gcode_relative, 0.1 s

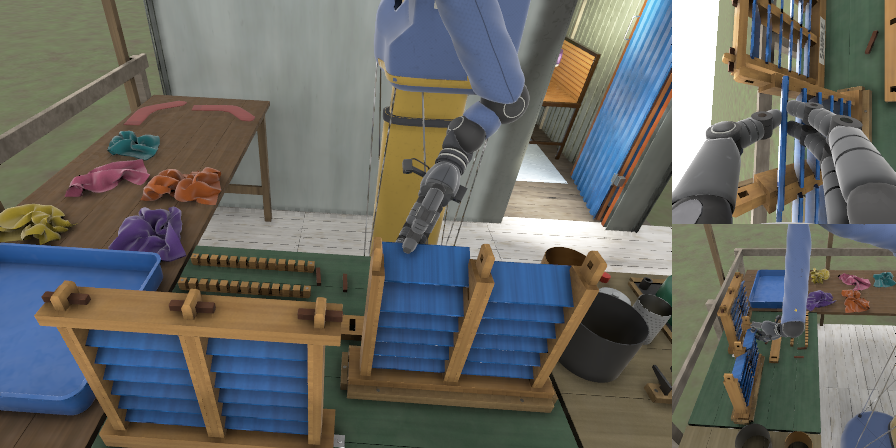R 846 -177 1137, 73 -43 -53, -58 2 -81, 2, tips 0 -13 176, 15 12 177, -15 12 177. Base. Camera 1442 -305 1613, -81 -2 -59, -5 100 4

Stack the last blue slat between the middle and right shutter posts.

G91 G1 X5.6 Y-0.2 Z-3.8 A0.0 B0.0 C0.0 S0.0
